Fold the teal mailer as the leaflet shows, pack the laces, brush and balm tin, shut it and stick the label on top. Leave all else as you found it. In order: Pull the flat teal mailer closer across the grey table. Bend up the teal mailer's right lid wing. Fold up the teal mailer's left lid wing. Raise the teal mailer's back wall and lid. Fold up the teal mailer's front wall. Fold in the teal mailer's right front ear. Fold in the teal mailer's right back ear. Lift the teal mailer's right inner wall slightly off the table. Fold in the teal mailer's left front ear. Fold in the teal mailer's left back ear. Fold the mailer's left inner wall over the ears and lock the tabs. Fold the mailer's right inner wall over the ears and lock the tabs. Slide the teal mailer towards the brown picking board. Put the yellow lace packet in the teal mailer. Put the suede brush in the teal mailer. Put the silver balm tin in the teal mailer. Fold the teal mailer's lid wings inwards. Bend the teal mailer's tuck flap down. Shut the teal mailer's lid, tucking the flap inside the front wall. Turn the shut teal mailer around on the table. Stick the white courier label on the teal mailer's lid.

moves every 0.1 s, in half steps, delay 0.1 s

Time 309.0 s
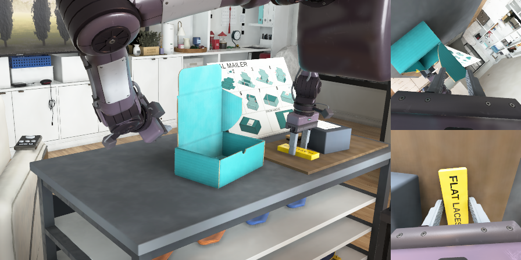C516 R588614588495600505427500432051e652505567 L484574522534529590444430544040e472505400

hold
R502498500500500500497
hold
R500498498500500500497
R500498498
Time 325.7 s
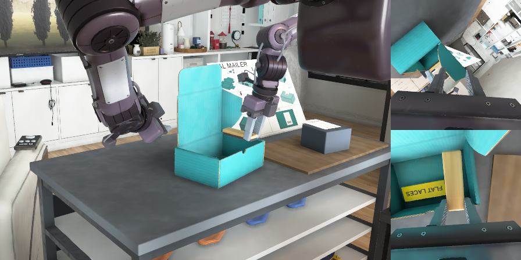C516 R544595557482597516567500575032e616491574 L484574522534529590444429544040e472505400

R482586514e469542490
R495574505e473536489
R500548502500500502500
R504528499
R504518499
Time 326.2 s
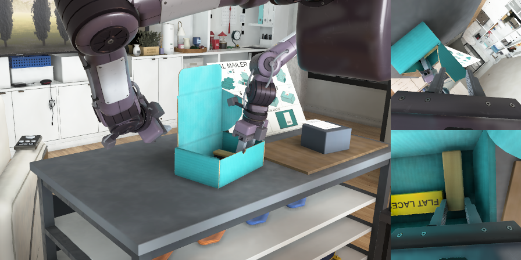C516 R540612560481597515562500578032e609500572 L484574522534529590444429544040e472505399

R506520499
hold
hold
hold
R506518499503500495512
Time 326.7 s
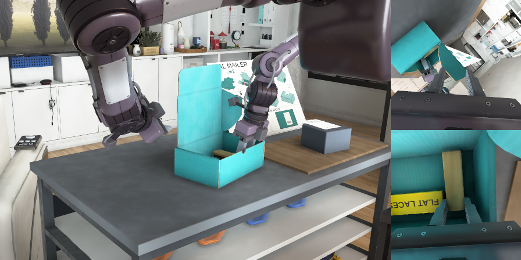C516 R540613560480597514562502578032e610500572 L484574522534529590444429544040e472505400

hold
hold
hold
hold
hold
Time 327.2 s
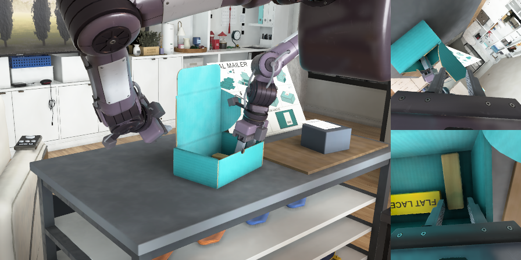C516 R539613561480597514562501578044e610500572 L484574522534529590444429544040e472505400

R507512494
R509474494
R511428492
R511394492
R516398488
R513436493
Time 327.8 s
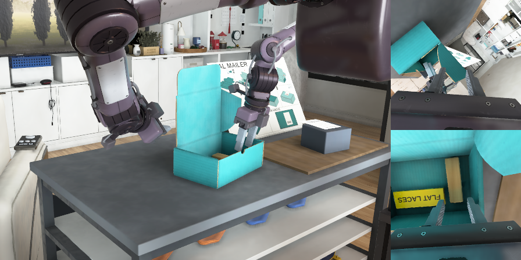C516 R540600559481597515562500578044e613494574 L483574522534529590444429544040e472505399

hold
R500498502
hold
hold
hold
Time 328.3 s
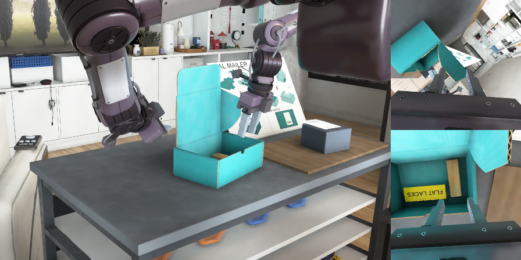C516 R542592559482597515562500578044e616490574 L484574522534529590444429544040e472505399

hold
R504500501
hold
hold
hold
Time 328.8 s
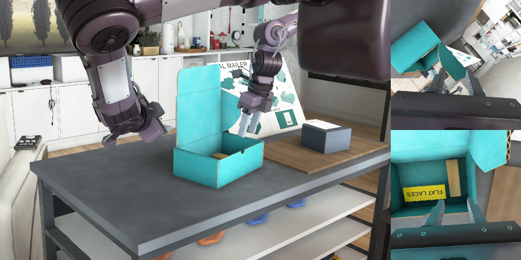C516 R542592559482597515562499578044e616490574 L484574522534529590444429544040e472505399

R549494498500502502535e540488504
R590488500498506502500
R593488513495518503500
R576494529493530506500
R554498536493534506500
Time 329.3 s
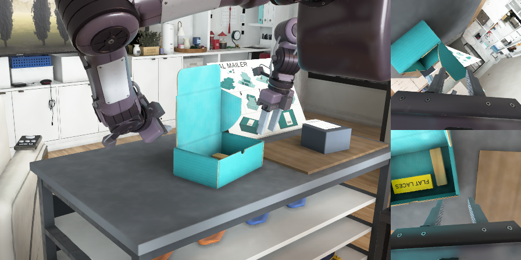C516 R558590561481597515570503572054e631488575 L484574522534529590444429544040e472505399

R540500535493536506500
R534500536493536506500
R534500536493536506500
R534498538493536506500
R534498538493536506500
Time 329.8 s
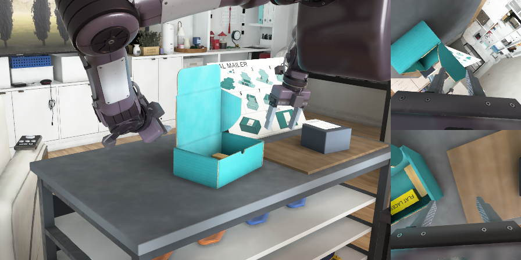C516 R568590570481597515588510547079e647488572 L484574522534529590444429544040e472505400

R532498536493534506500
R532500536493534506500
R532500536493536506500
R532498536493536506500
R532498536493534506500
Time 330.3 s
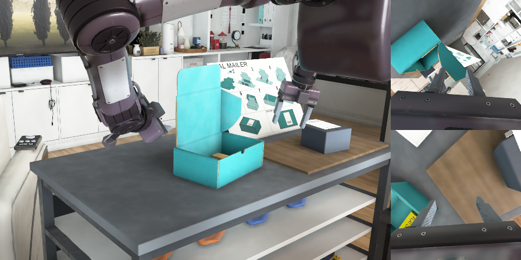C516 R577590582480597515598518510079e657489568 L484574522534529590444429544040e472505399

R534500536493534506500
R534500536495536505500
R532498536495536505500e513494493
R532498536493536506500
R532498536493536506500
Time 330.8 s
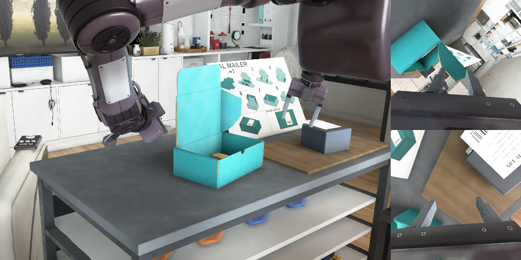C516 R586590592480597515594523475079e664488564 L484574522534529590444429544040e472505400

R532498536493534506500
R532498536493534506500
R534500536493536506500
R532500534493536506500
R532498536493536506500
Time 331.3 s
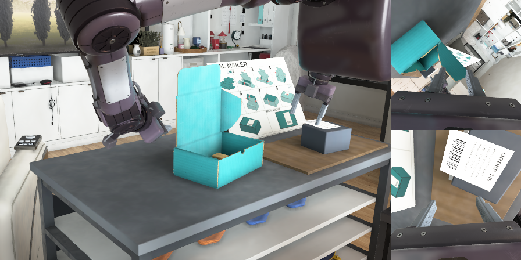C516 R595590603480597515579525443079e668488561 L484574522534529590444429544040e472505400

R532498536493534506500
R532498536493534506500
R532498536495536505500
R532498536495536505500
R532498536493536506500
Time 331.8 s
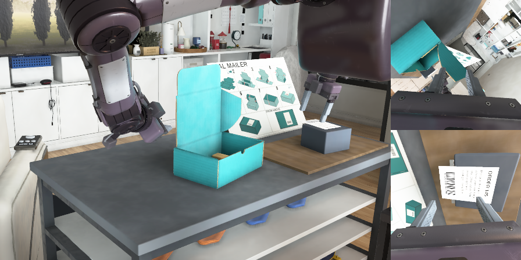C516 R604590613480597515553524419079e670489560 L484574522534529590444429544040e472505400

R532498534493534506500
R532498534493534506500
R532498536493536506500
R532498536493536506500
R532498534493536506500
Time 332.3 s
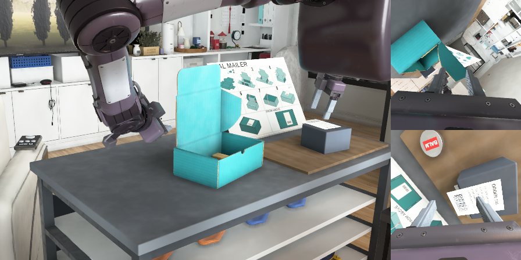C516 R612590623480597515525520405079e669489561 L484574522534529590444429544040e472505400

R532498534495534505500
R532498534495534505500
R532498536493536506500e481500514
R532498534493536506500e479498515
R530500535495534505500
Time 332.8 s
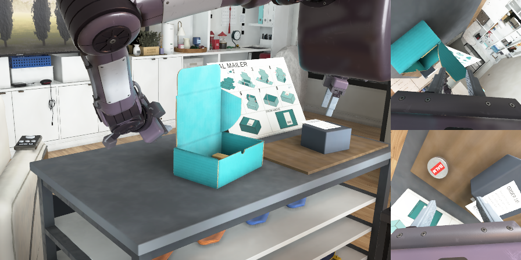C516 R622590634480597516487513402079e667490562 L484574522534529590444429544040e472505399

R529508531493536506500
R527510531493536506500
R526516527493534506500
R523524524495534505500
R521532522495536505500
